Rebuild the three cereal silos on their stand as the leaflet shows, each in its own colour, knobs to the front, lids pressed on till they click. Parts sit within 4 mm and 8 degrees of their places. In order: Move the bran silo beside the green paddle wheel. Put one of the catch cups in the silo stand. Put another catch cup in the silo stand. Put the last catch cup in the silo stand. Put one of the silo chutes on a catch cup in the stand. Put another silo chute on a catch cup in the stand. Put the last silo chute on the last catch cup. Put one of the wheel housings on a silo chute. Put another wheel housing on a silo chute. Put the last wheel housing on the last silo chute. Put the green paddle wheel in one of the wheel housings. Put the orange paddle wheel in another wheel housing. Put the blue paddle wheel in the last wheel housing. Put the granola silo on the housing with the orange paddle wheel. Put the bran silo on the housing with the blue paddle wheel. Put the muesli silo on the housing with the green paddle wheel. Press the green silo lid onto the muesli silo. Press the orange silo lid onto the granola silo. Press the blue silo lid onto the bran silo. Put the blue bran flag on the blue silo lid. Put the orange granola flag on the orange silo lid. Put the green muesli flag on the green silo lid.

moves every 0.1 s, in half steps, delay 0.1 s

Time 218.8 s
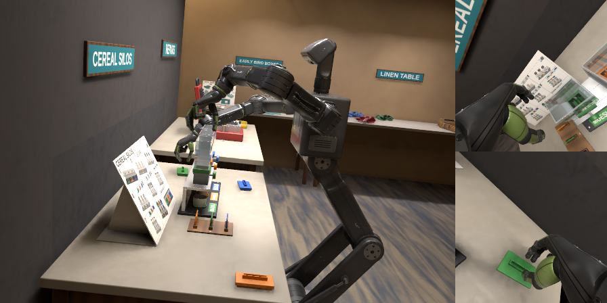C513 R454631763501600500401501489023t515528624i524566625m506566625r490540566l479539559e544557794 L481565626508596475599491494067t515494625i524412626m506412626r490460564l479460558e537515571

L500528370522500500500e591566413
L502530372520498504500e593568427
L502530374518498508500e593560443
L504530382516496510500
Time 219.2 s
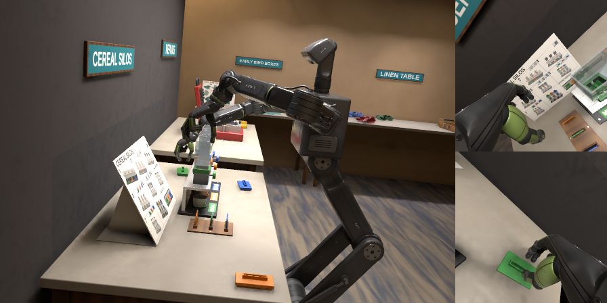C513 R454631763500600500401500489023t515528624i524566625m506566625r490540566l479539559e544557794 L481571598507599491599492492067t515494625i524412626m506412626r490460566l478460559e557529551

L505528396512496510500
L503524426506496508500
L501518458502496504500
R502500502500498500500 L502508484500498502500
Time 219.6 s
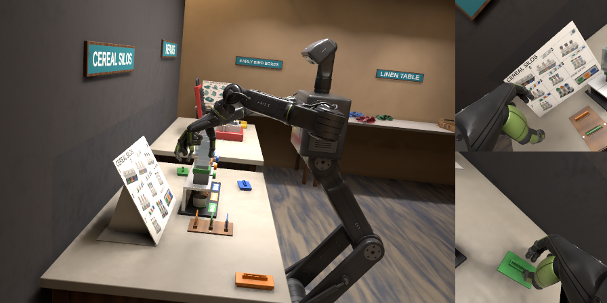C513 R454631763500600500401500489023t515528624i524566625m506566625r490540566l479539559e544557794 L481577579501600500600499495067t515494625i524412626m506412626r490460566l478460559e573539544

R502500502 L502500498500500502500
hold
hold
hold
hold
